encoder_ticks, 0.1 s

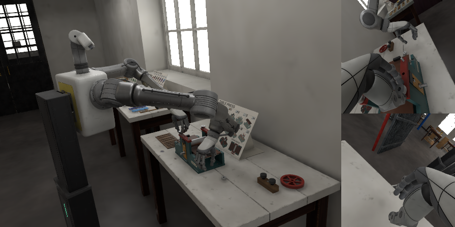R joints 57 66 -89 80 -74 88 23, 453 -402 104, 0 0 -100, -100 5 0, 38, tips 14 24 134, 25 78 135, 7 78 135, -12 78 131. L joints 89 32 -111 88 -54 16 140, 544 -90 190, 1 -3 -100, -11 99 -3, 18, tips 16 -33 134, 25 -68 135, 6 -67 135, -11 -64 132. Torso joints 854. Base. Camera -387 -1289 794, 56 77 -31, 78 -61 -11
2698,2804,1036,2956,1202,3045,2311,38,14,24,134,25,78,135,7,78,135,-12,78,131,3064,2410,782,3049,1435,2231,3645,18,16,-33,134,25,-68,135,6,-67,135,-11,-64,132,854,0,0,2048

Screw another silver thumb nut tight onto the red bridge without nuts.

2698,2804,1036,2956,1202,3045,2310,38,14,23,134,25,78,135,7,78,135,-12,78,131,2957,2394,933,2945,1483,2479,3335,3,14,-48,129,23,-56,130,6,-63,134,-12,-64,132,854,0,0,2048
